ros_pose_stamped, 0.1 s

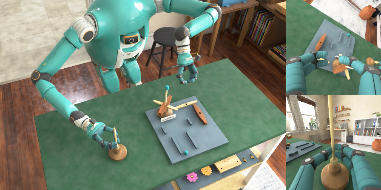R 586 -411 885, 95 30 1, 30 -95 0, 2, tips 0 -10 145, 12 9 147, -12 10 147. L 578 15 986, 58 -25 -77, 4 -94 34, 24, tips 0 21 130, 12 -20 131, -12 -20 131. Base. Camera 1143 -679 1864, -54 40 -74, 60 80 0
right_pose: {position: {x: 0.5857, y: -0.4112, z: 0.8853}, orientation: {x: -0.696, y: -0.109, z: -0.701, w: 0.109}}
right_gripper: {position: 0.0025}
right_thumb: {thumb_x: 0.0000, thumb_y: -0.0100, thumb_z: 0.1454}
right_index: {index_x: 0.0115, index_y: 0.0095, index_z: 0.1466}
right_middle: {middle_x: -0.0115, middle_y: 0.0095, middle_z: 0.1466}
left_pose: {position: {x: 0.5781, y: 0.0149, z: 0.9863}, orientation: {x: 0.938, y: 0.073, z: 0.299, w: 0.157}}
left_gripper: {position: 0.0238}
left_thumb: {thumb_x: 0.0000, thumb_y: 0.0209, thumb_z: 0.1297}
left_index: {index_x: 0.0115, index_y: -0.0200, index_z: 0.1308}
left_middle: {middle_x: -0.0115, middle_y: -0.0200, middle_z: 0.1308}
base: {forward: 0.0000, left: 0.0000, turn_left: 0.000}

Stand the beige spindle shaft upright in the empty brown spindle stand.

right_pose: {position: {x: 0.5857, y: -0.4111, z: 0.8828}, orientation: {x: -0.697, y: -0.109, z: -0.701, w: 0.108}}
right_gripper: {position: 0.0000}
right_thumb: {thumb_x: 0.0000, thumb_y: 0.0011, thumb_z: 0.1404}
right_index: {index_x: 0.0115, index_y: 0.0018, index_z: 0.1437}
right_middle: {middle_x: -0.0115, middle_y: 0.0017, middle_z: 0.1437}
left_gripper: {position: 0.0240}
left_thumb: {thumb_x: 0.0000, thumb_y: 0.0210, thumb_z: 0.1303}
left_index: {index_x: 0.0115, index_y: -0.0200, index_z: 0.1313}
left_middle: {middle_x: -0.0115, middle_y: -0.0200, middle_z: 0.1313}
base: {forward: 0.0000, left: -0.0002, turn_left: 0.000}
